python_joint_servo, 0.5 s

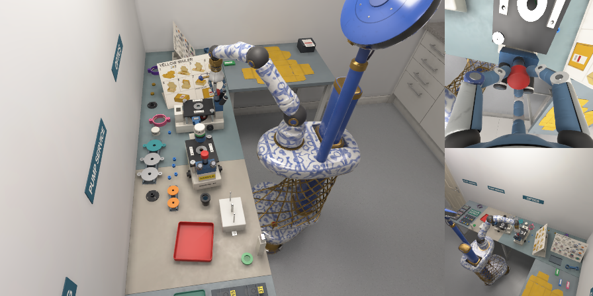R joints 25 34 -32 89 19 63 46, 397 -371 1049, -1 -1 -100, -30 -96 1, 31, tips 0 -23 146, 20 11 146, -22 12 146. Torso joints 591. Base. Camera 551 991 2093, -9 -66 -75, -99 14 0
arm.servo_j([0.434, 0.588, -0.563, 1.547, 0.325, 1.104, 0.803])
arm.gripper.move(0.031)
arm.move_thumb(0.000, -0.023, 0.146)
arm.move_index(0.020, 0.011, 0.146)
arm.move_middle(-0.022, 0.012, 0.146)
torso.move(0.591)
base.move(0.000, 0.000, 0.000)

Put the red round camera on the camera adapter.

arm.servo_j([0.435, 0.602, -0.561, 1.545, 0.325, 1.099, 0.805])
arm.gripper.move(0.016)
arm.move_thumb(0.000, -0.009, 0.140)
arm.move_index(0.000, 0.001, 0.135)
arm.move_middle(-0.002, 0.001, 0.136)
